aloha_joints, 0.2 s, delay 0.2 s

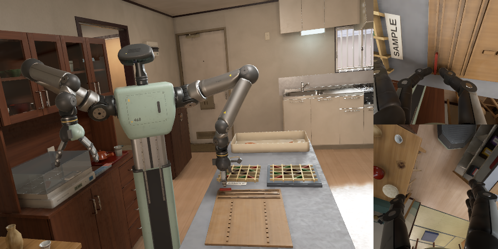R joints -23 134 31 120 -68 33 57, 445 -327 356, 0 0 -100, 0 100 0, 126, tips 0 -75 145, 23 74 147, 0 74 147, -23 74 147. L joints -60 130 12 136 -40 -16 -52, 275 335 63, -9 4 -100, 90 -43 -10, 13, tips 0 16 145, 23 -102 129, 0 -14 147, -23 -102 129. Torso joints 831. Base. Camera 1659 -128 687, -96 20 -20, 23 97 -11
[-1.044, 2.270, 0.201, 2.373, -0.700, -0.274, -0.904, 0.10, 0.000, 0.016, 0.145, 0.023, -0.102, 0.129, 0.000, -0.014, 0.147, -0.023, -0.102, 0.129, -0.402, 2.332, 0.533, 2.093, -1.182, 0.583, 0.998, 1.00, 0.000, -0.075, 0.145, 0.023, 0.074, 0.147, 0.000, 0.074, 0.147, -0.023, 0.074, 0.147, 0.831, 0.000, 0.000, 0.000]

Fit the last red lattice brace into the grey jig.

[-1.072, 2.267, 0.202, 2.358, -0.686, -0.288, -0.917, 0.10, 0.000, 0.016, 0.145, 0.023, -0.103, 0.130, 0.000, -0.015, 0.147, -0.023, -0.103, 0.129, -0.403, 2.332, 0.533, 2.092, -1.182, 0.583, 0.998, 1.00, 0.000, -0.075, 0.145, 0.023, 0.074, 0.147, 0.000, 0.074, 0.147, -0.023, 0.074, 0.147, 0.831, 0.000, 0.000, 0.000]
